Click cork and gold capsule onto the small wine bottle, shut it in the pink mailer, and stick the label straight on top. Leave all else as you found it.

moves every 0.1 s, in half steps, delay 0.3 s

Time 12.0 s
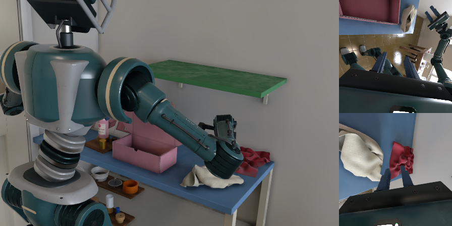C518 R555648602502575566526436572028e540608490 L445628618561576477560436452047e344616618

R465494535489496567500 L486566615530468529500
R464484528493492566500 L486570617529468533500
R466472523496490567500 L487568614526468535500
R467462519497488571500 L491562608521470534500
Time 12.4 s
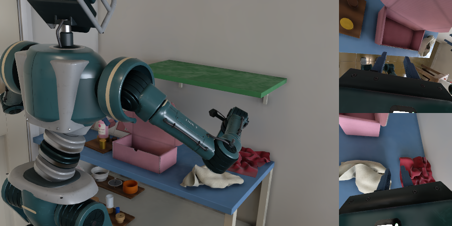C518 R549648610467574559550461577028e540612507 L443641639549587504579457456047e346615620

R468454511503486573500 L492560605520470537500
R471452504505486568500 L495554596518472538500
R483468501503490544500 L496534562513482525500
L499512524507492510500
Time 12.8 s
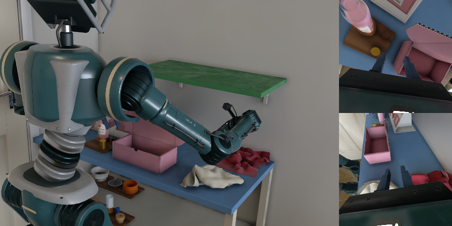C518 R541638613426543552555494583028e538613523 L440657665517594529596491474047e358617624

R497498499 L500502504
hold
hold
hold
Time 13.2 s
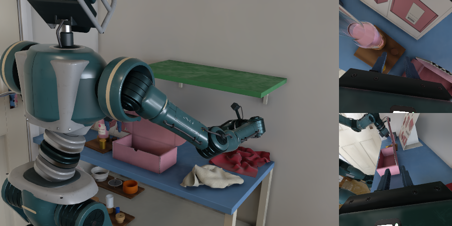C518 R539635613419532550552500585028e536612528 L439661671507594534598500479047e365617626

L499534509500498500500
L499564518500496500500
L499560513
L500538504
L500524500500500500500
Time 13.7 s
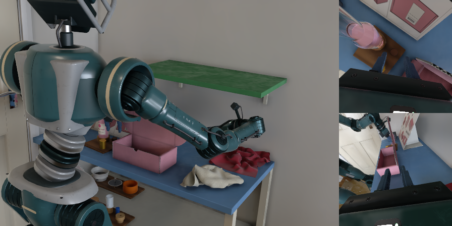C518 R539636613420532550553500585028e536612528 L439667673507594534598500481047e366619625

L500518500500500500460
L500512500500500500460
L500504500500500500460
L500500500500500500466
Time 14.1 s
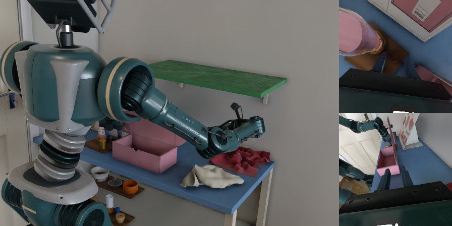C518 R539636613420533550553500585028e536612528 L439674674506594534598500481043e367621623

hold
hold
L502496499
L500476500
